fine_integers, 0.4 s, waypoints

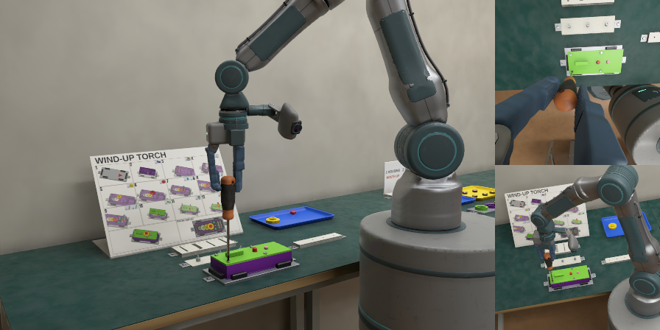R 328 322 1026, 2 -1 -100, -46 -89 0, 32. Base. Camera -553 1026 1245, 76 -64 -15, -65 -76 -2
32840,32182,102586,30506,-7442,300,3176,0,0,0

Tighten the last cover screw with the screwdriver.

31693,33493,102357,23461,-20965,20,2227,9,-12,-1
